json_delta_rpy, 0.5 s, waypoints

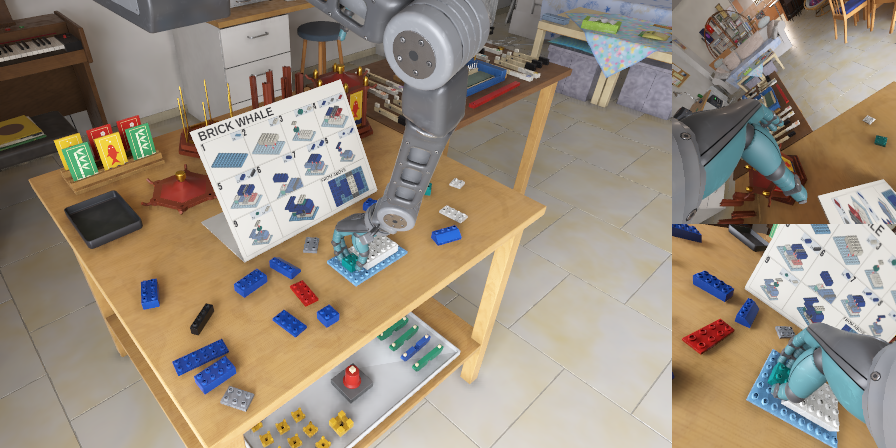R 156 -363 27, -2 0 -100, -2 100 0, 31, tips 15 24 124, 23 70 125, 5 70 125, -10 43 56. L 457 -51 377, 0 0 -100, -100 0 0, 96, tips 15 12 123, 21 -106 124, 4 -106 125, -13 -107 122. Base. Camera -378 -931 747, 51 59 -62, 76 -65 0

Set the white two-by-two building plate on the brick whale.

{"right": {"position": {"x": 0.2, "y": -0.2, "z": 12.5}, "rotation": {"roll": 0.1, "pitch": 0.0, "yaw": 0.0}, "grip": 0.44, "thumb": {"thumb_x": 0.0, "thumb_y": -6.1, "thumb_z": 0.0}, "index": {"index_x": 0.2, "index_y": 5.6, "index_z": 0.0}, "middle": {"middle_x": 0.5, "middle_y": 5.6, "middle_z": 0.0}, "ring": {"ring_x": 0.0, "ring_y": -2.5, "ring_z": 9.5}}, "left": {"position": {"x": 0.0, "y": 0.0, "z": 0.2}}, "base": {"forward": -0.1, "left": 0.0, "turn_left": 0.0}}
